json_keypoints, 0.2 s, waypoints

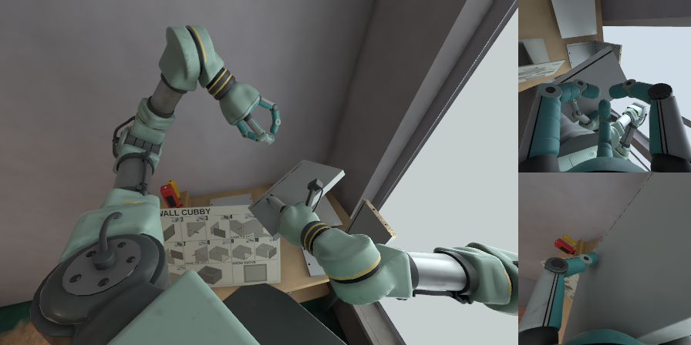R 358 216 1150, 39 82 -41, 30 -54 -79, 7, tips 0 -18 146, 4 8 141, -5 7 143. L 423 284 1304, 45 -49 -75, 82 -11 57, 15, tips 0 16 133, 13 -7 132, -13 -8 133. Base. Head 39 39. Camera 94 57 1510, 60 49 -63, 63 -78 0
{"right": {"points": [310.4, 117.2, 1199.5, 353.4, 223.3, 1160.9, 361.6, 208.6, 1139.4], "thumb": [0.0, -18.1, 145.6], "index": [3.6, 7.6, 141.3], "middle": [-5.4, 6.6, 143.1]}, "left": {"points": [368.9, 342.8, 1393.8, 437.3, 282.4, 1314.0, 408.9, 286.2, 1294.3], "thumb": [0.0, 15.5, 132.6], "index": [13.4, -7.4, 132.4], "middle": [-13.4, -7.6, 132.6]}, "base": [0.0, 0.0, 0.000], "head": [0.681, 0.674]}

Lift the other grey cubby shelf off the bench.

{"right": {"points": [309.5, 117.7, 1200.2, 346.8, 234.2, 1177.0, 367.1, 198.3, 1124.8], "thumb": [0.0, 20.2, 119.3], "index": [-30.4, -19.4, 85.4], "middle": [31.4, -19.0, 95.0]}, "left": {"points": [368.4, 343.1, 1393.9, 436.8, 282.6, 1314.1, 408.4, 286.4, 1294.4], "thumb": [0.0, 15.2, 132.5], "index": [13.1, -7.2, 132.6], "middle": [-13.3, -7.6, 132.5]}, "base": [5.8, -2.9, -0.128]}
